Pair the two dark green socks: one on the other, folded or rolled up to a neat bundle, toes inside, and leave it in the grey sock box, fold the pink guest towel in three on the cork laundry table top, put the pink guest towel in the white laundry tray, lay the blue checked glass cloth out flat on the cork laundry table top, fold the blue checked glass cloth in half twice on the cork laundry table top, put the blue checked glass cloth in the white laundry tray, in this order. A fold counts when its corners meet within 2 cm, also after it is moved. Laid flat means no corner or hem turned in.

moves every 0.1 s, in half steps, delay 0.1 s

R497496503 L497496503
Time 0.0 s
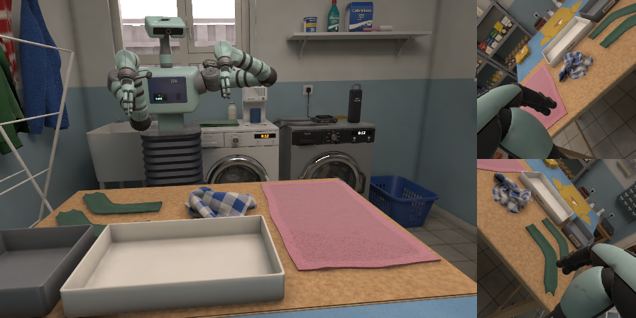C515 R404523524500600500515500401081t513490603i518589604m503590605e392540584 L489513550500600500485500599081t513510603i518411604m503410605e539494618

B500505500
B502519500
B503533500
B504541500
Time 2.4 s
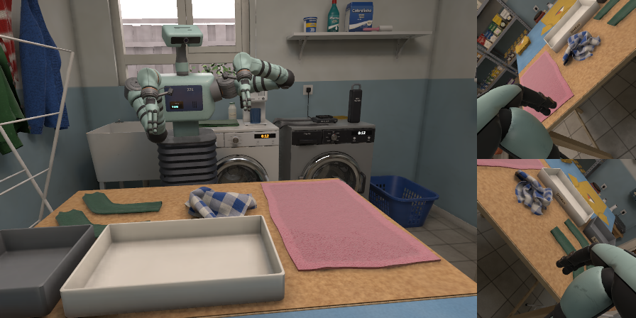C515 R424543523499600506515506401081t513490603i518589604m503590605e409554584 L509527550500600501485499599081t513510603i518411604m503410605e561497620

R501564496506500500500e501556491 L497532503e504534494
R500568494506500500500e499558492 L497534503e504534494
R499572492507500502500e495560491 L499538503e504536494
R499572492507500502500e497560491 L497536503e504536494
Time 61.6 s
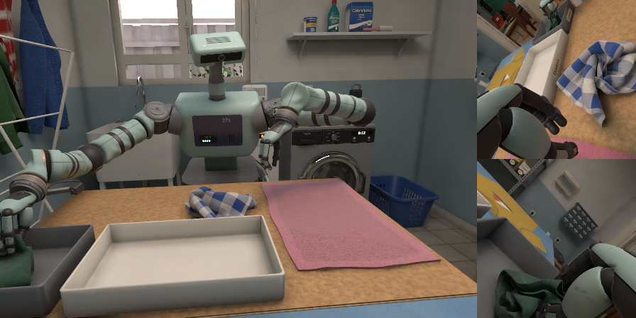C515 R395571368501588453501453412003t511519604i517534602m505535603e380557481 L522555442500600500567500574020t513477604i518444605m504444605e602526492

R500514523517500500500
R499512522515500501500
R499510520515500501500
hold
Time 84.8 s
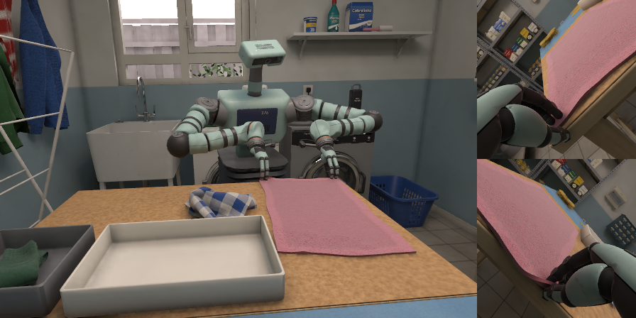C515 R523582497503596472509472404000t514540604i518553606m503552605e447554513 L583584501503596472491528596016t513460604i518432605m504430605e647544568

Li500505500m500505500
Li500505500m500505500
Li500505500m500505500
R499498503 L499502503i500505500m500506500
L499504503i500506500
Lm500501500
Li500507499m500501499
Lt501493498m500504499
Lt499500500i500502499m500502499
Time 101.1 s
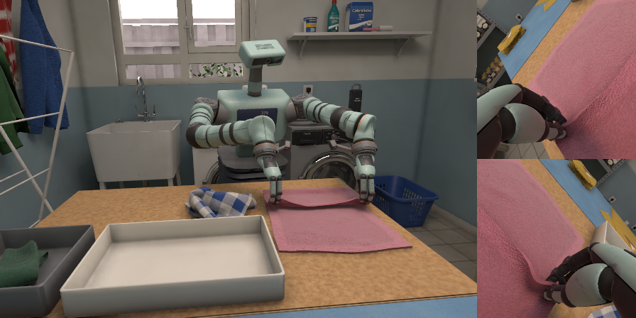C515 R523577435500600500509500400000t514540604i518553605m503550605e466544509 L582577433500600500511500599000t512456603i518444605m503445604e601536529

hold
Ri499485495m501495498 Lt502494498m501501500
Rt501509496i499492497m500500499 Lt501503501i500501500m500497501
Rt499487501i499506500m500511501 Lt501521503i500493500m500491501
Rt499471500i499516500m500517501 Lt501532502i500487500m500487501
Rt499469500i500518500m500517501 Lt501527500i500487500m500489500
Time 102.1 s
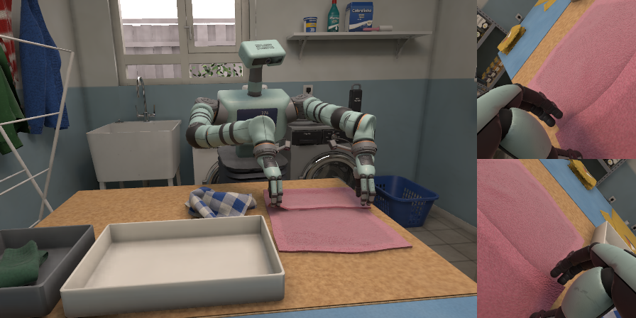C515 R523577435500600500509500400047t513510604i518570605m503570606e466544509 L582577433500600500511500599045t513488604i518431605m503431605e601536529

hold
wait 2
R499494503 L499494504
R500482494 L500482494
R499466485 L500466487
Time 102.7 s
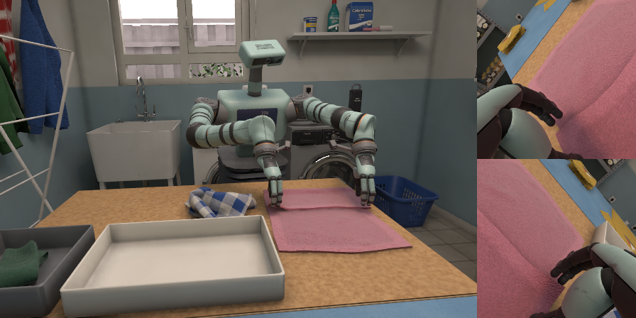C515 R523577435500600500509500400048t513509604i518570605m503570606e466544509 L582577433500600500511500599047t513490604i518431605m503430605e601536529

R498442488 L497440497500498500500
R496424495502500499500 L495422510502494499500
R492436501503500501500 L492436526504484499500
R491462503505500502500 L488462538504474499500
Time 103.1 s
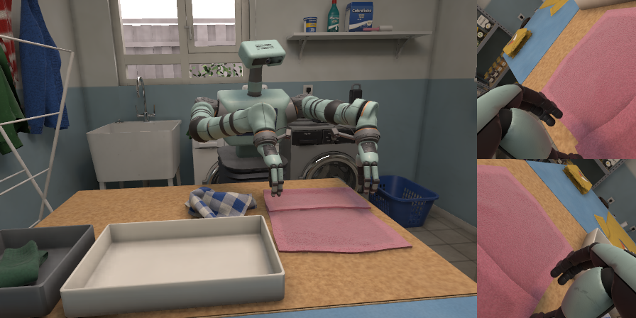C515 R523565432501600501510501400048t513509604i518570605m503570606e469537508 L582566431500600501509499600047t513491604i518431605m503430605e593528527

R492482503 L491482535504476499500e532494507
R494490502503500501500 L494490525504484501500
R494494502 L495494515503492501500
hold
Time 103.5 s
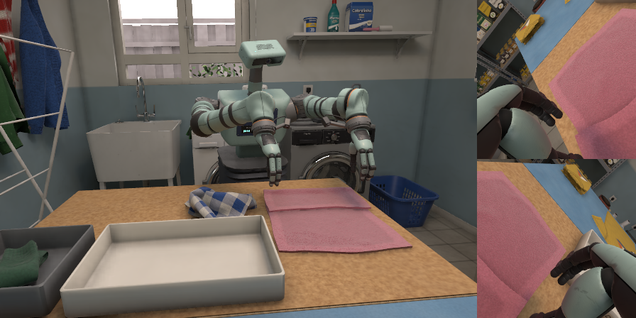C515 R521561432499600504510504401048t513509604i518570605m503570606e471534507 L580560437500600504492496600047t513491604i518430605m503430605e602526529

hold
hold
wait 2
R498498505
R498498507
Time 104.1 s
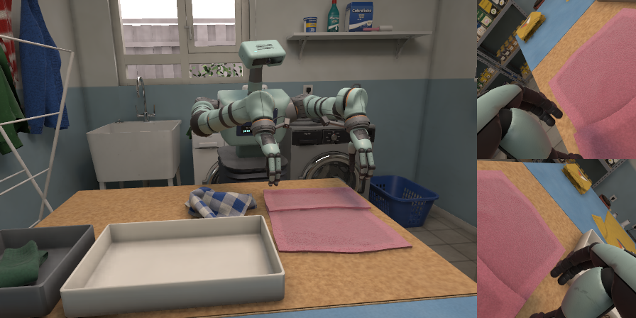C515 R521560431499600504510504401048t513509604i518570605m503570606e471534507 L580560437500600504491496600047t513491604i518430605m503430605e602526529

hold
hold
hold
B503501499
B511503497
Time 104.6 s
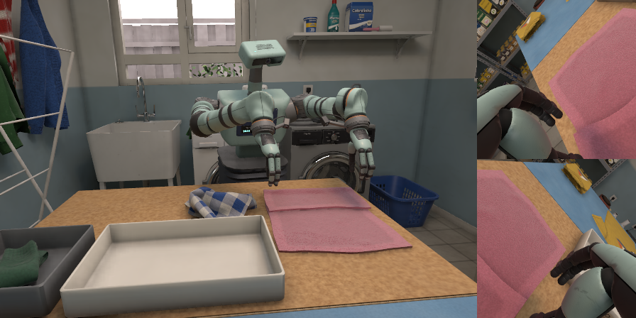C515 R521561432499600504510504401048t513509604i518570605m503570606e470534507 L580560437500600504491496600047t513491604i518430605m503430605e602526529

B522506495
B532510492
L505506496 B541513489
B547514488
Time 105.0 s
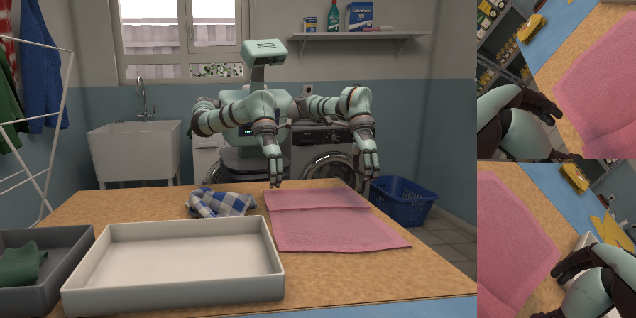C515 R522560424500600504508504400048t513509604i518570605m503570606e473534500 L581560429500600504493496600047t513491604i518430605m503430605e604526519

B549514488
B549514487
B546513488
B540512490
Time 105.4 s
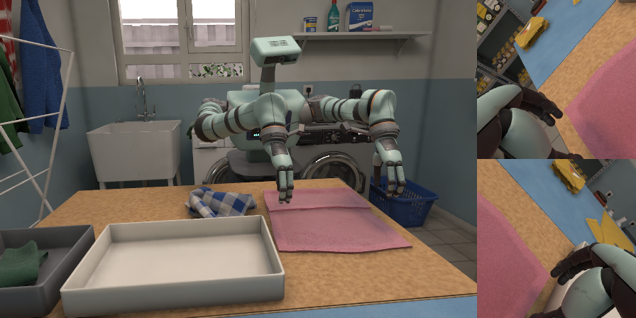C515 R524561403499600504504504400048t513509604i518570605m503570606e477534482 L583561405500600504497496600047t513491604i518430605m503430605e610526496

B531509492
B521506494
B509503497
L496490512
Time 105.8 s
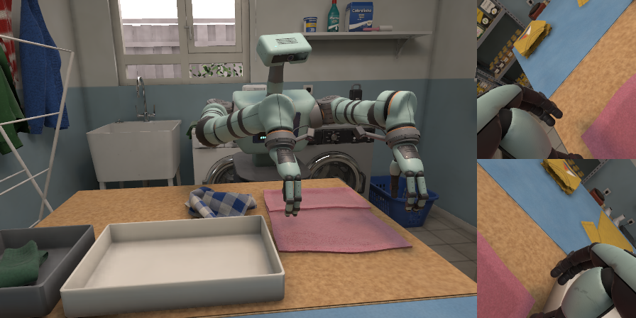C515 R525561389499600504502504400048t513509604i518570605m503570606e479534469 L584561390500600505499495600047t513491604i518430605m503430605e614526480

hold
hold
hold
hold
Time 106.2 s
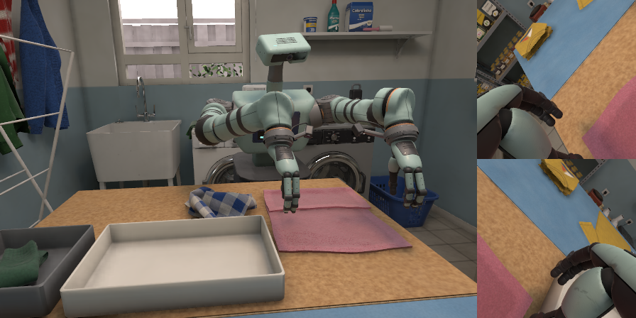C515 R524560390500600504502504400048t513509604i518570605m503570606e480534469 L584560391500600504500496600047t513491604i518430605m503430605e614526480

hold
hold
hold
hold
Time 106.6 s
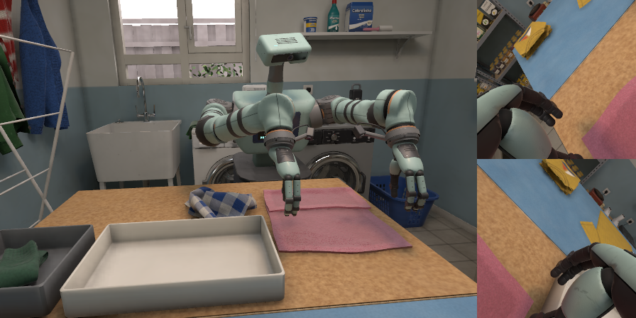C515 R525561389500600504502504400048t513509604i518570605m503570606e480534469 L584560390500600504499496600047t513491604i518430605m503430605e614526480

R498520501 L499520503
R497544499 L497544499
R499560498 L499560496
R497566497 L499568498
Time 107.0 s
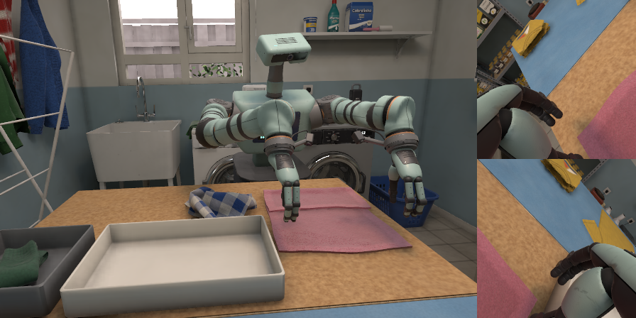C515 R524566389500600504502504400048t513509604i518570605m503570606e480537469 L584565390500600504499496600047t513491604i518430605m503430605e613529480

R498560501 L500562500
R499548503 L499550503
R499534504 L499532504
R499520504 L500518506
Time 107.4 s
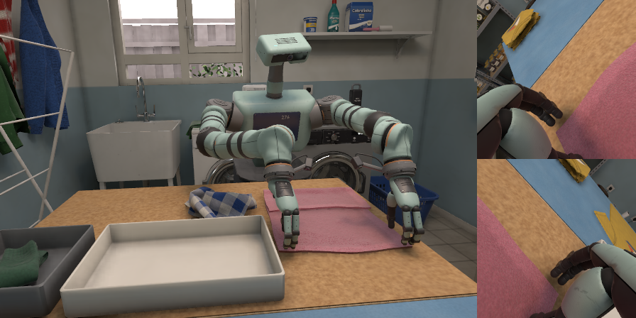C515 R524579388500600504502504400048t513509604i518570605m503570606e480543470 L583580389500600504499496600047t513491604i518430605m503430605e612536480

R499508504 L500508506
L499504504
Ri500499500m500499500 Lt500501501
Lt500502501
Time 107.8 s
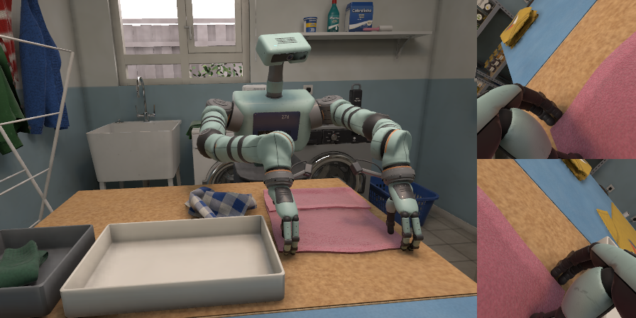C515 R524582388500600503502503400048t513510604i518571605m503571605e480545471 L583582389500600504499496600047t513490604i518430605m503430605e611537480

L499504504
R499504503502502499500 L499506504
L499508504i500501500
Rt500499501i500499500 Lm501501500
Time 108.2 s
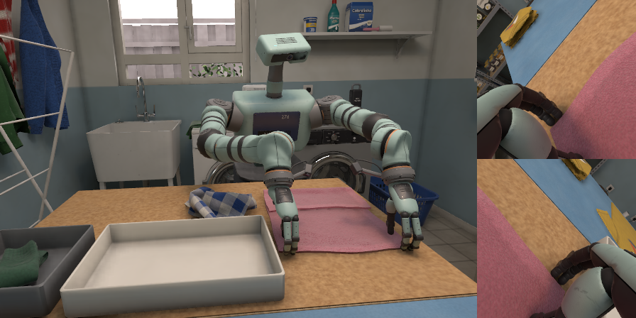C515 R524582388500600503501503400048t512509604i518570605m503570605e480545471 L583582389500600504499496600047t512490605i518430605m503430605e611537480

Ri500498500m500498500 Lt500503500
hold
Rt501499500
hold
Lt501503500
Rt501501500i500496500m500497500 Lt500499500i500503500m500503500
R498504505t500504500i500495500m500495500 Lt500496500i500505500m500505500
R498504507 L498508507
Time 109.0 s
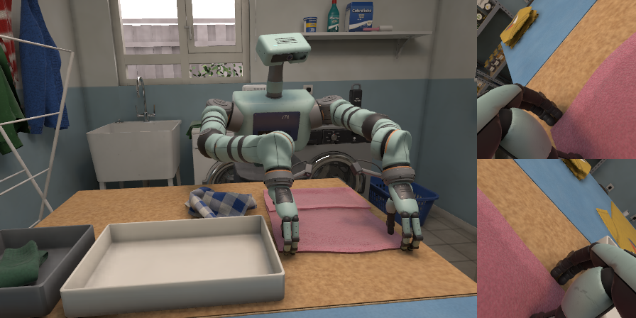C515 R524582388500600504501504400047t512509605i518569605m503569605e481545470 L583582389500600504499496600047t512490605i518430605m504431605e611537480

Rt500504500i500495500m500495500 L499506509502500499500i500505500m500505500
R499504504t500504500i500495500m500495500 L501508508t501496500i500505500m500505500
R500504506t500504500m500495500 Lt501496500m500505500
R498504507503500501500i500495500m500495500 L500508506t501496500m500505500
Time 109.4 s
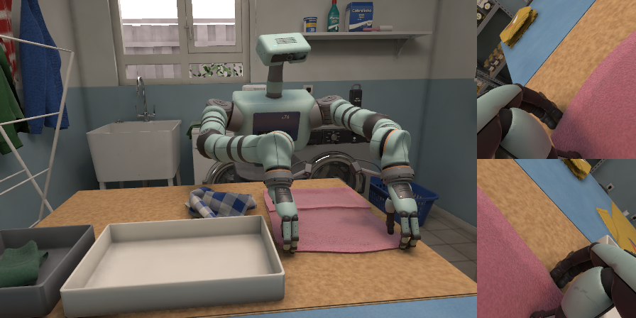C515 R524582389500600504501504400041t512512605i518568605m504563605e480545471 L583582389500600504499496600041t512487604i518431605m504437605e611537480

R498502505t500505500i500495500m500495500 L501508508502500499500m500505500
R499502504t500505500m500495500 Lt501495500m500505500
R499504504502500499500m500495500 L500508506504500501500m500505500
R498504505504500499500t500506500i500495500m500495500 L501508508t501495500i500501500m500505500
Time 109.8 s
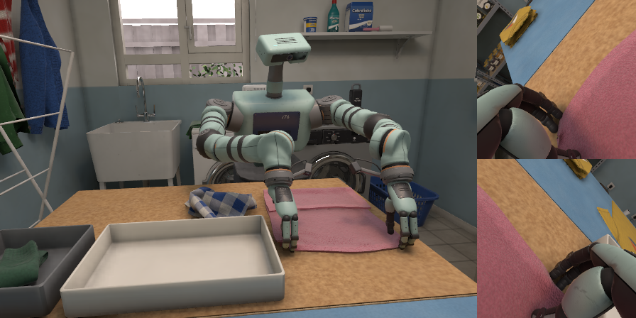C515 R524582389500600504501504400035t512515605i518566606m504558605e480545471 L583582390500600505499495600036t512485605i518431605m504443605e612537480

R498502507m500495500 Lt501495500i500501500m500505500
R498504507503500501500t500507500m500495500 L501508508504500499500t501495500i500501500m500505500
Rt500507500i500494500m500495500 Lt501495500i500501500m500505500
R499504504504498501500t500507500m500495500 L500508506504500499500t501495500i500501500m500505500
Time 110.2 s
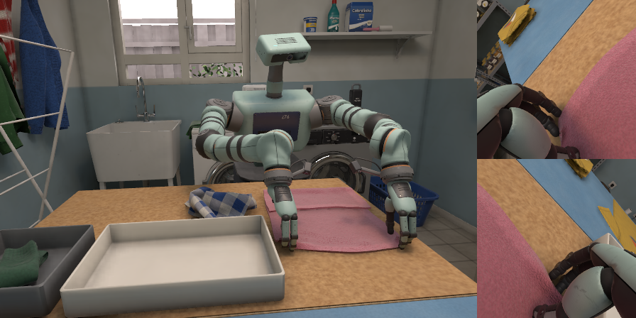C515 R524582390500600506501506400028t512519605i518566606m504552605e479545471 L583582391500600506499494600031t512482605i518428605m504448605e612537480

Rt500508499m500495499 L500508506504500501500t501494500m500506500
R499504504505500502500t500508499i499493499m500494500 L500508506506500500500t501494500m500506500
R500504506t500508499m500494500 L500510506t501494499i500502500m500506499
R498504507504500501500m500495500 L500510506t500493499i500502500m500506499
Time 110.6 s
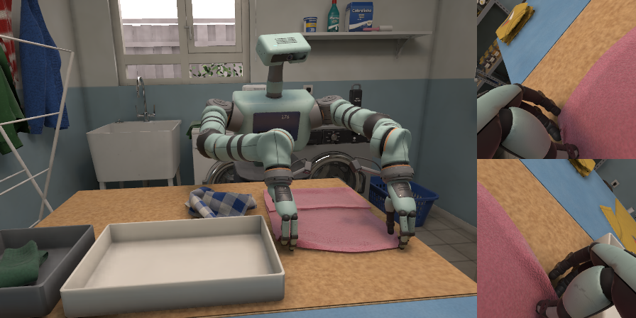C515 R524581391500600508501508400018t512525605i518565606m503547606e480545471 L583582391500600508499492600026t512479605i518426605m504454606e612537480

R498504507t501506500i500494500m500494500 L501508508t500493499m500506499
Rt501505500m500494499 L501508508m500505500
R498504507t500506500i500494500m500494499 L501508508i500503501m500504500
Rt500506499i500493499 Lt501496499i500505501m500501499
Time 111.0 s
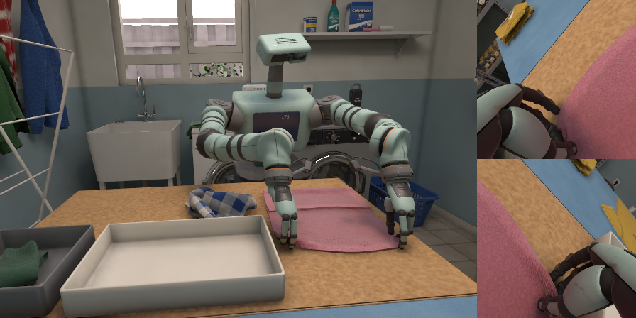C515 R524581391500600508501508400012t513529605i518563606m503543607e480545471 L583582392500600508499492600021t512475605i518424604m504459606e613537480

Rt500502499i500492499m500496498 L500510506t501488496i500512500m500504497
Ri500494500 Lt502481493i499518500m501507496
Ri500495500 Lt502480492i499520499m501507496
Ri500495500 Lt502487495
